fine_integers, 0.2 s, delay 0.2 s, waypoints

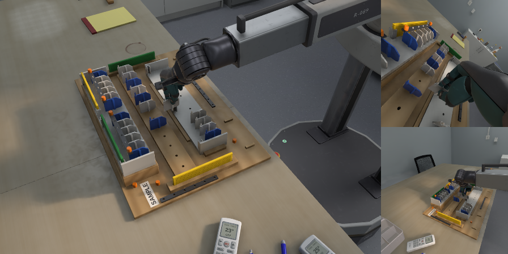R 715 -150 102, 1 -1 -100, 0 -100 1, 2, tips 15 39 122, 23 55 121, 6 57 123, -8 29 69, -17 30 59. Base. Camera 1000 549 774, -31 -62 -73, -89 46 -1
71461,-15047,10224,31307,-62,90,222,1460,3850,12179,2350,5491,12120,613,5654,12260,-800,2864,6858,-1652,3021,5902,0,0,0

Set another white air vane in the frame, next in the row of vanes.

65346,-12747,9425,31430,-44,30,44,1568,4714,11844,2301,5161,12039,592,5259,12082,-797,2837,6412,-1646,3122,5731,-17,-11,3
